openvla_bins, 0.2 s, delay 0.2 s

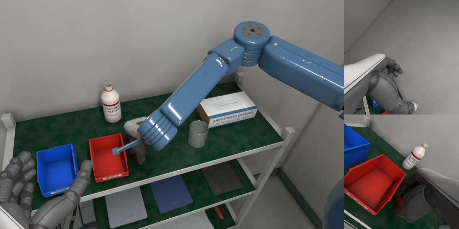R -123 139 907, -6 71 70, -41 -65 63, 26, tips 21 39 177, 34 84 179, 9 88 178, -14 57 94, -30 56 84. L -235 102 512, 9 -63 77, 99 9 -5, 103, tips 22 -4 177, 30 -129 178, 6 -129 178, -18 -130 173, -39 -132 153. Camera 763, 5 -71 -70

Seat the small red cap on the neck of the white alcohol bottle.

131 102 108 128 128 128 14 128 131 127 127 125 127 128 126 128 128 128 127 129 128 127 120 116 159 116 132 139 194 128 128 128 128 128 128 128 128 128 128 128 128 128 128 128
